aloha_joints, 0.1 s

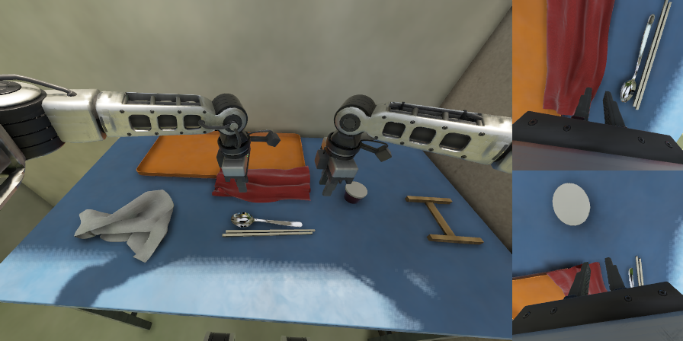R joints 83 40 -92 97 84 -83 -34, 460 -167 74, 1 1 -100, -100 -2 -1, 28. L joints 89 24 -100 93 -92 75 -23, 459 53 76, 4 -8 -100, -100 3 -5, 22. Torso joints 392. Base. Camera 121 4 467, 70 3 -71, 4 -100 0
[1.547, 0.426, -1.740, 1.624, -1.614, 1.301, -0.393, 0.20, 1.450, 0.699, -1.613, 1.695, 1.462, -1.456, -0.591, 0.25, 0.392, 0.000, 0.000, 0.000]

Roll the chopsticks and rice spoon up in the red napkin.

[1.535, 0.406, -1.744, 1.775, -1.672, 1.260, -0.222, 0.20, 1.464, 0.815, -1.658, 1.893, 1.453, -1.435, -0.523, 0.25, 0.390, 0.000, 0.000, 0.000]
